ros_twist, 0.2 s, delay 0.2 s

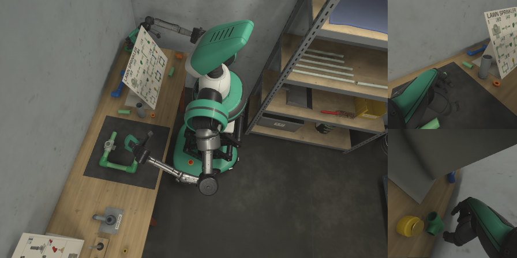R 630 -412 68, 65 -10 -75, 16 99 0, 29, tips 15 16 125, 16 78 126, 6 43 74, -10 40 66, -21 39 59. L 386 253 102, -6 -50 -86, -97 25 -8, 23, tips 15 -20 124, 15 -74 125, 7 -43 74, -10 -40 66, -21 -39 59. Base. Camera 76 706 1305, 2 -43 -90, -98 -17 7

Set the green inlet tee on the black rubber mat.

right_twist: {linear: {x: 0.074, y: -0.017, z: -0.076}, angular: {x: -0.02, y: -0.06, z: 0.00}}
right_gripper: {position: 0.029}
right_thumb: {thumb_x: 0.000, thumb_y: 0.000, thumb_z: 0.000}
right_index: {index_x: 0.000, index_y: 0.000, index_z: 0.000}
right_middle: {middle_x: 0.000, middle_y: 0.000, middle_z: 0.000}
right_ring: {ring_x: 0.000, ring_y: 0.000, ring_z: 0.000}
right_little: {little_x: 0.000, little_y: 0.000, little_z: 0.000}
left_twist: {linear: {x: 0.000, y: 0.000, z: 0.000}, angular: {x: 0.00, y: 0.00, z: 0.00}}
left_gripper: {position: 0.024}
left_thumb: {thumb_x: 0.000, thumb_y: 0.000, thumb_z: 0.000}
left_index: {index_x: 0.000, index_y: 0.000, index_z: 0.000}
left_middle: {middle_x: 0.000, middle_y: 0.000, middle_z: 0.000}
left_ring: {ring_x: 0.000, ring_y: 0.000, ring_z: 0.000}
left_little: {little_x: 0.000, little_y: 0.000, little_z: 0.000}
cmd_vel: {linear: {x: 0.000, y: 0.000}, angular: {z: 0.00}}
